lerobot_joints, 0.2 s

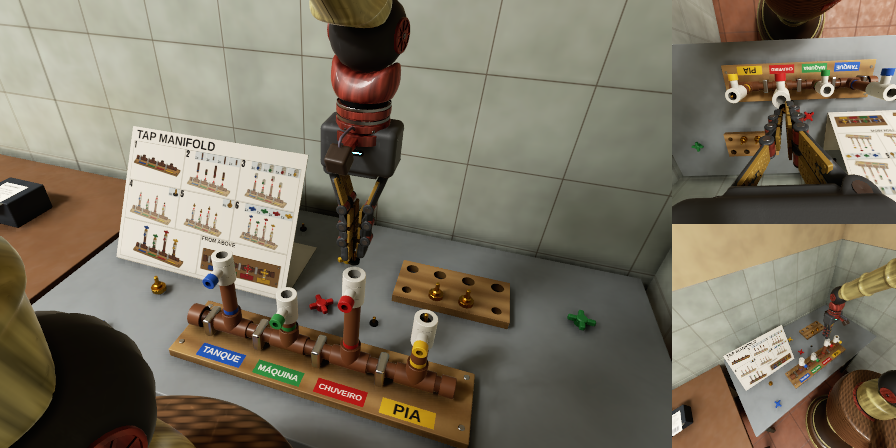R joints 33 -13 34 112 0 46 -13, 365 -219 272, 0 0 -100, 35 94 0, 4. Torso joints 264. Base. Camera -118 -166 638, 82 -4 -57, -4 -100 2
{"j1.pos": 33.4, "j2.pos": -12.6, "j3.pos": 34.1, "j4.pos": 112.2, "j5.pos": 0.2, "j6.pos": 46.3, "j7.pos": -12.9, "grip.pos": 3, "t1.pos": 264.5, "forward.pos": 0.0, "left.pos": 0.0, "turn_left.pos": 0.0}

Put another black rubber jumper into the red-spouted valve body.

{"j1.pos": 33.9, "j2.pos": -12.9, "j3.pos": 34.3, "j4.pos": 112.8, "j5.pos": 0.2, "j6.pos": 45.9, "j7.pos": -13.3, "grip.pos": 0, "t1.pos": 264.5, "forward.pos": 0.1, "left.pos": -0.3, "turn_left.pos": 0.0}
